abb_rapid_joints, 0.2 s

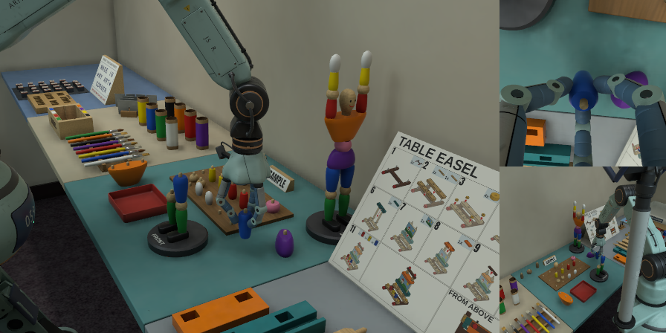R joints 8 43 96 1 34 -5, 505 -73 86, -1 0 -100, 100 -7 -1, 25, tips 0 -20 146, 19 10 147, -17 10 146. Torso joints 287. Base. Camera 318 -963 593, 20 90 -40, 98 -20 2
MoveAbsJ [7.8,43.0,96.5,1.5,33.8,-4.7], vmax, fine, tool0;
g_MoveTo 24.7;
Set_thumb [0.0,-20.1,146.4];
Set_index [18.6,10.4,146.6];
Set_middle [-17.0,10.1,146.4];
Set_torso [287.1];
Set_base [0.0,0.0,0.0];

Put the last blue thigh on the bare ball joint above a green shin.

MoveAbsJ [4.6,34.8,102.6,0.6,35.9,-11.8], vmax, fine, tool0;
g_MoveTo 9.7;
Set_thumb [0.0,-11.8,143.1];
Set_index [6.3,3.9,141.1];
Set_middle [-5.7,3.5,140.6];
Set_base [0.0,-0.2,0.0];
